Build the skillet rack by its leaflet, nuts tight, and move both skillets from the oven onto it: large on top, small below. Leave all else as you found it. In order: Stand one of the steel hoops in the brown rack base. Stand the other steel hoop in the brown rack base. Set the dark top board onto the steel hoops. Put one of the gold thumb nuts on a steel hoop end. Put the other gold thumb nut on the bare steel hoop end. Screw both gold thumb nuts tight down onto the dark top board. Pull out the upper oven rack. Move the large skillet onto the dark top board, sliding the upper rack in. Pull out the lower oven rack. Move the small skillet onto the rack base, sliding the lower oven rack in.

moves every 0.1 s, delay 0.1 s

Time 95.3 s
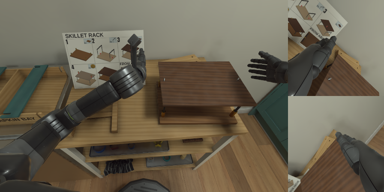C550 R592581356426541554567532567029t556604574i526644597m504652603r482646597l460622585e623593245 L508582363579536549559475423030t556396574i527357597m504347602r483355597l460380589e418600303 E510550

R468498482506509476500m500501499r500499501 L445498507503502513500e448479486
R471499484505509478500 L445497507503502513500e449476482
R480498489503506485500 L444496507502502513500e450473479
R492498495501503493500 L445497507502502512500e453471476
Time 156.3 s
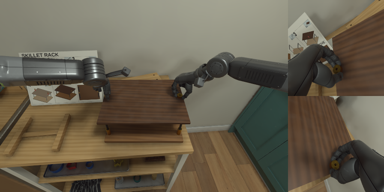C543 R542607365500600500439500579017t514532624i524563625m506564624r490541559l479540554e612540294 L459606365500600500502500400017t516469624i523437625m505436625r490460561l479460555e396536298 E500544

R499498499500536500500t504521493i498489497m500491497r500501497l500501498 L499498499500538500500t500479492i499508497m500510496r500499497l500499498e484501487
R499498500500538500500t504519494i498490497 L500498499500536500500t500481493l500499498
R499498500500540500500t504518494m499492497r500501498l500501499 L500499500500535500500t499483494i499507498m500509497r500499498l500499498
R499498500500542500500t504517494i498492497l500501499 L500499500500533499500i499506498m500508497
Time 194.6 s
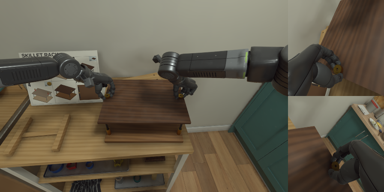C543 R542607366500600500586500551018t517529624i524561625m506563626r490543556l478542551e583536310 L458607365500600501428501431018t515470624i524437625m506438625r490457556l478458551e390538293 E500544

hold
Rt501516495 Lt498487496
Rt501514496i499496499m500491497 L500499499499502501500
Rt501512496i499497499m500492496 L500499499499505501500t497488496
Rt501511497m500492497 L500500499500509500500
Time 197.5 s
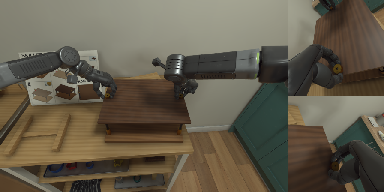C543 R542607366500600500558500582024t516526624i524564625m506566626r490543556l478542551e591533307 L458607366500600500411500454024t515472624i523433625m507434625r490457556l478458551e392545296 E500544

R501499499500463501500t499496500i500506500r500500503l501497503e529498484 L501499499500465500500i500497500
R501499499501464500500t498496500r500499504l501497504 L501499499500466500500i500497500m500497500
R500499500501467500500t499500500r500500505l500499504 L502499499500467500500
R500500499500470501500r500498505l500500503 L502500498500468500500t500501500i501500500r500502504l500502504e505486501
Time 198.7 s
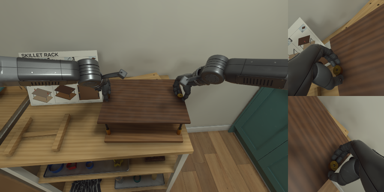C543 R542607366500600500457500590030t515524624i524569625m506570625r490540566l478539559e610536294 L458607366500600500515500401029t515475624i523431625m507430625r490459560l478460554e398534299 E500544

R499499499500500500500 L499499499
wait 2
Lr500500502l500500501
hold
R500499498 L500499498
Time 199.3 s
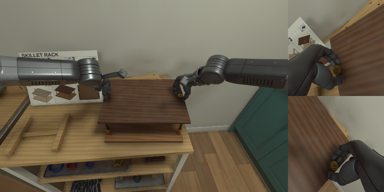C543 R542607366500600500457500590030t515524624i524569625m506570625r490540566l478540559e610536295 L458607366500600500515500401029t515475624i523431625m507431625r490459561l478460555e398534299 E500544

R500499497
hold
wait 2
R501499499500501500500t500505500i500495500m500495500 L500499499500501500500t500497500i501504500m500505500r500501504l501501504
R501499499500503500500 L500499499500503500500
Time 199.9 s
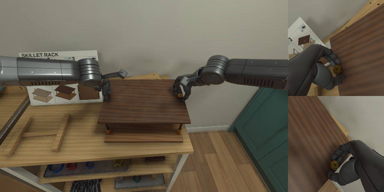C543 R543607366500600500458500591030t515524624i524569625m506570625r490540566l478540559e611536294 L458607365500600500514500401029t515475624i523431625m507430625r490459562l478460556e398534299 E500544

R501499499500504500500t500505500i500495500m500495500 L500499499500504500500t500497500i500504500m500505500
R500499499500504500500i500499500 L500499499500505500500t500497500i500505500m500504500
R500499499500504500500t501512496i499494498m500495497r500500499l501500499 L500499499500507500500
R500499499500507500500t502521493i498489497m500491496r500500497l501500497 L500499499500512500500t501488497i499505498m499506497r500500499l500500499
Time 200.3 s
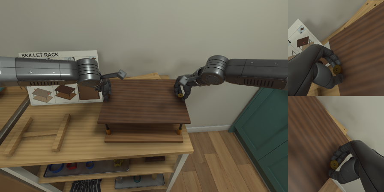C543 R543607366500600500463500593020t515529624i524565625m506564625r490540566l479540559e610536294 L458607366500600500507500400021t515472624i524437625m507436626r490460566l479461559e397534298 E500544

R500499499500518500500i498489497m500491496 L500499498500521500500t502476491i498510496m499511494r500500497l500500497
R500499499500530500500t502520494i498488497m500491497r500500497e487494510 L499499498500528500500t503470488i498513495m499514493e487500489
R499499500500536500500t504519494r500500497l500500498 L499498499501532500500t502472489r500500497
R499499500500534500500i498490497m500493498l500500498 L500498499501531499500t500470487i498516494m500514494r500500497l501499498
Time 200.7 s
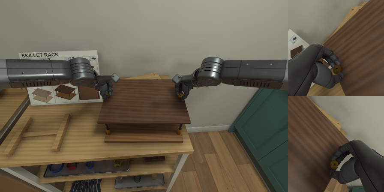C543 R543607366500600500491500600016t512531624i524564625m506562624r490540563l479540556e606534298 L458607365499600500478499403017t519469623i524436625m506438624r490460563l479461557e392534295 E500544

R500498500501522500500t508518494r500500497l500500498 L501498499501520499500t497472488l501499498
Rt510518494i498492497r500500497l500501498 L501498500500509500500t495475490i497514495m500512495r500500497l501499498
R500499499500502500500t512517494m499494497l500501498 Lt494477491i498512496m500511495r500500497l500500498
Rt512516495r500501498l500501498 Lt493478491i498511496l500500498
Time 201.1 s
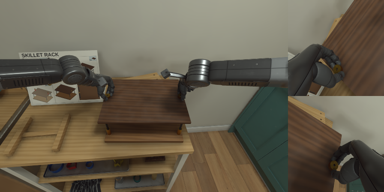C543 R543607366500600501516499599016t509531623i524563625m506561625r490540559l479540554e603534300 L458607365500600500455500411016t521469623i524438624m506438624r490460560l479460554e391535294 E500544

Rt512515496i498493498m499496498r500501498l500501498 Lt492480492i499509497m500509496r500499497l500500498
R499498500500501500500i498492498 L500498499501501500500t492482493i498508498m500508497l500499498
R499498500500503500500t511517495m500496499r499501499l500501499 L500498499500504500500t492482493
R499498500500508500500 L499499499500508500500i499507498r500499499
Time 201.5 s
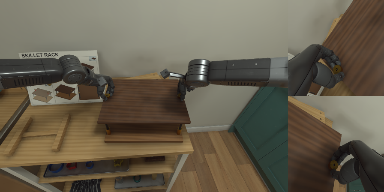C543 R543607366500600500518500598016t511531624i524564625m505561624r490541557l478542551e602534300 L458607365500600500453500412017t518469623i523438625m506437625r490459557l478459552e391536294 E500544

R499499500500515500500t512516495i498491497r499501499 L499499500500513500500t492482493l500499499
R498499500500520500500m500499499r500502499e483496510 L499499500500518500500
R497499500500522500500t511514496i498492497m500501500 L499499500500523500500t492483494r499499499
R497498500500518500500m500502501 L499498500500520500500
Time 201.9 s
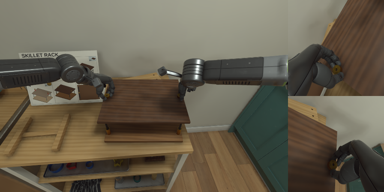C543 R543607366500600500541500591015t511531623i524563625m506558623r490543556l478542551e597533304 L458607366500600500435500424017t518470623i524438625m505437625r490458556l478458551e389538294 E500544

R496498500500510500500m500499500 L499498500500511499500
R497498501500504500500t513515496m500498499 L500499499500504499500
hold
Rt510517494i499490497m500496498
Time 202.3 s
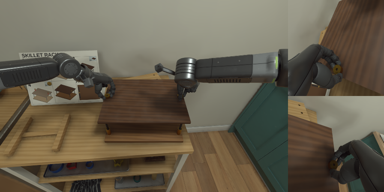C543 R543607366500600500550500587016t514530624i523564625m506559624r490543556l478542551e595533305 L458607366500600500427500431017t514470623i524437625m506438625r490458556l478458551e389541293 E500544

Lt496481493i498508497r500499500
Rt510518494 L500499499500502500500
L500499499500505501500
Rt510520494m500496498 L500499499500510500500t497480493i498509497m500509496
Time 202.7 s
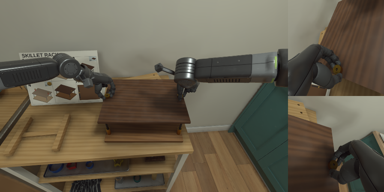C543 R543607366500600500550500587016t514530624i524564625m506559623r490543556l478542551e595533305 L458607366500600500426500433017t514470623i524437625m506438625r490457556l478458551e389541294 E500544

Ri498490497 L500499499500516500500t497479493i498510497m500510496
L499499499500521500500t497478492e503511504
Rt510519493 L500499499500523500500i499512496
L501499498500517500500t502480493
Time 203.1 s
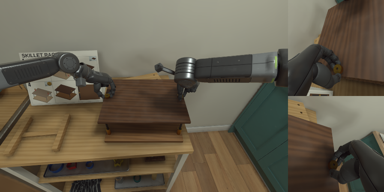C543 R543607366500600500550500587016t514530624i523564625m506559623r490543556l478542551e595533305 L458607366500600501410500457014t508467622i524436625m505440624r490457556l478458551e390545295 E500544

Rt510518494m500497499 Lt503482494m501507497
Lt507486496
Rt510520493m500496498 Lt507487496m501504498
Lt508488496i498511496m500503498
R498498500501499501500t506510498i500495499m500498499 L501499496499500500500t503494498i499506498m500502499
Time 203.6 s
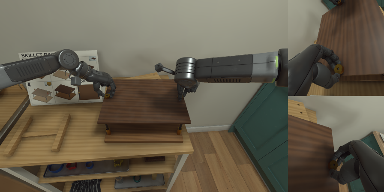C543 R543607365500600500550500587016t514530624i523564625m505559623r490543556l478542551e595533304 L458607366500600501408500460013t508467622i524436625m506441624r490457556l478458551e391546295 E500544

R498498500501498501500t500499500i500499500m500500501 L501499496499498500500t499500500i500500501m500501500
R498498500500497500500i500501500m500501500 L501499496499497500500t499500500i500499500m500499500
R498499500500496500500t500498500i499502500m500502500 L501499496500496500500t500501500i500498500m500498500
R499499499500493500500t501499500i500503500m500503500 L501499496500492500500t500501500
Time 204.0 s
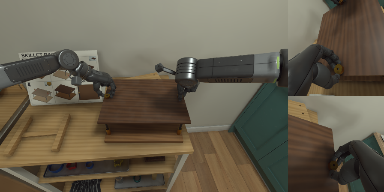C543 R543607366500600500547500589020t513527624i523565625m505560624r490543556l478542551e596533304 L458607366500600500410500457017t507468622i525434625m506439625r490457556l478458551e391546295 E500544

R500499499500487500500t501498500i500503500m500503500 L500499497500484500500t501503500i500497500m500498500
R500499499500481500500t501497500m500504500 L501499497500476501500t501504500i500497500m500497500e499482497
R500499498500476501500t501497500 L501499498500471501500i500498500m500497499
R501499498500473501500e519500487 L501499498500468500500t500501500
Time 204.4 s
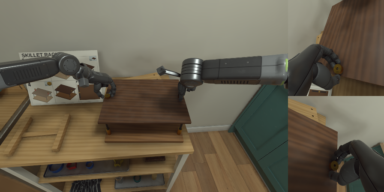C543 R543607366500600500523500597027t514525624i523568625m505565624r490543556l478542551e602534301 L458607365499600500427500432024t507472622i525431625m506435624r490457556l478458551e390540293 E500544

R502499499500473500500t501500500m500502500r500499502l500499501 L501499498500467500500e504484500
R501499499501473500500i500501500m500503501r500498504l501498503 L501499499500466500500t503501501m500497501r500500503l500501501
R500499499500474501500m501503501r500499503l501497504 L501499500500464500500m500498501
R500499499500474501500r500499506l501499505 L500499500500461500500t503502501r500500503
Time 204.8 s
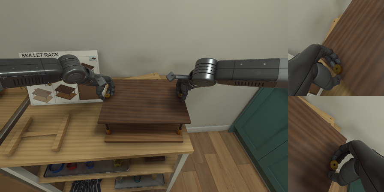C543 R543607366500600500486500599029t514524624i523568625m506568624r490541559l479540554e608535297 L458607365500600500466499406026t509473623i524431625m506432625r490457558l478459551e392534294 E500544

R501499500500475500500r500499505 L500499500501458500500l500500501
R501499499501478500500m500501500l500500503e506501495 L501499500501462500500t501501500r500501502l500500501
R500499499501487500500r500500502 L501498499501477500500t502501500i499500500m500499500r500500502l501502503
Ri501501500r500500502l500500502 L500498499500491500500r500500502l501502503
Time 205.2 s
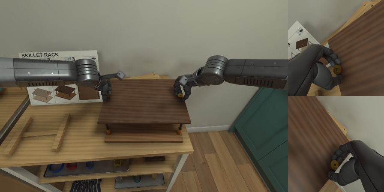C543 R543607366500600500458500591029t515525624i523569625m506569625r490540564l478539558e610535294 L458607365500600501514501401028t512474623i524431625m506432625r490457561l478460554e398534299 E500544

R500498499500499500500 Lt503501501r500500502l501501502
Rl500500501 Li500499500r500500502l500500502
Lt502501501r500500502
Lt502500500i500500501r500502504l501500504
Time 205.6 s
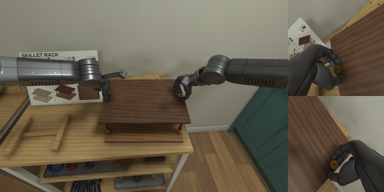C543 R543607366500600500457500590030t515525624i524570625m506569625r490540566l478539559e611535294 L458607365500600500515500401029t514475624i524431625m506431625r490457563l478461556e398534299 E500544

R500499499500501500500t500504500i500496500m500496500 L500499499500501500500t501495500i500504500m500504500
R500500499500503500500 L500499499500502500500i500505500
R499500499500504500500t500504500i500496500 L500499498500503500500i500506499l500500501
R499499499500504500500t500504500i500495500m500496500 L500499499500504500500t500501500i500505500m500504500
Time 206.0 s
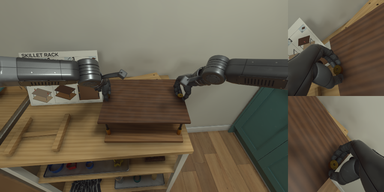C543 R543607366500600500461500592023t515528624i524566625m506565625r490540566l478539559e610535294 L458607365499600500512500401022t515472624i524435625m506435625r490459566l479461559e398534299 E500544

R500499499500503500500 L500499499500505500500t501494498i500502499m500502499
R500499499500503500500t501509498i499496499m500497499 L500499499500507500500t502478493i498509497m500509496r500500497l500500498
R500499499500511500500t503522492i498490496m500492496r500500497l501500498 L500499498500514500500t504464485i498515494m499514493
R500499499500522500500t504529488i497486495m499489495 L499499499500522499500t504463484i497517494m499515493r500500497l501500497
